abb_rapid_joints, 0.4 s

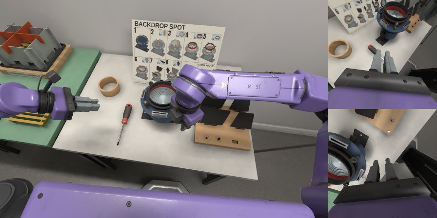R joints 91 32 91 124 56 111 110, 351 -39 938, 1 1 -100, -80 -59 -1, 20. L joints 57 113 111 137 123 43 -70, 386 269 964, 40 -66 -64, -86 -51 0, 12. Torso joints 715. Base. Head 4 59. Camera 118 6 1416, 51 4 -86, 8 -100 0
T_ROB_R: MoveAbsJ [91.5,32.3,91.5,124.1,56.1,110.5,109.5], vmax, fine, tool0;
T_ROB_R: g_MoveTo 20.2;
T_ROB_L: MoveAbsJ [57.3,112.9,110.9,137.5,122.7,43.2,-69.8], vmax, fine, tool0;
T_ROB_L: g_MoveTo 12.4;
Set_torso [715.4];
Set_base [0.0,0.0,0.0];
Set_head [4.5,58.9];

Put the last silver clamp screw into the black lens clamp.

T_ROB_R: MoveAbsJ [85.7,51.1,83.2,131.3,49.7,101.4,102.9], vmax, fine, tool0;
T_ROB_L: MoveAbsJ [57.2,112.9,110.9,137.4,122.6,43.2,-69.8], vmax, fine, tool0;
